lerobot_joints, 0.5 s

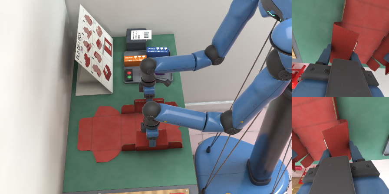R joints -15 14 88 4 -101 16, 508 -85 92, 1 8 -100, 0 -100 -8, 56. L joints -10 13 90 4 -102 11, 509 126 92, 1 -7 -100, 0 -100 7, 56. Torso joints 760. Base. Camera 549 1071 1529, -1 -64 -77, -100 5 -3
{"right_j1.pos": -14.8, "right_j2.pos": 14.4, "right_j3.pos": 88.0, "right_j4.pos": 4.4, "right_j5.pos": -101.0, "right_j6.pos": 15.9, "right_grip.pos": 60, "left_j1.pos": -9.6, "left_j2.pos": 13.2, "left_j3.pos": 89.7, "left_j4.pos": 4.3, "left_j5.pos": -102.0, "left_j6.pos": 10.5, "left_grip.pos": 60, "t1.pos": 759.7, "forward.pos": 0.0, "left.pos": 0.0, "turn_left.pos": 0.0}

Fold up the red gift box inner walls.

{"right_j1.pos": -7.9, "right_j2.pos": 12.0, "right_j3.pos": 90.0, "right_j4.pos": 6.0, "right_j5.pos": -100.9, "right_j6.pos": 9.1, "right_grip.pos": 58, "left_j1.pos": -2.5, "left_j2.pos": 11.7, "left_j3.pos": 90.4, "left_j4.pos": 5.9, "left_j5.pos": -101.8, "left_j6.pos": 3.7, "left_grip.pos": 59, "t1.pos": 758.8, "forward.pos": 0.1, "left.pos": 0.0, "turn_left.pos": 0.0}
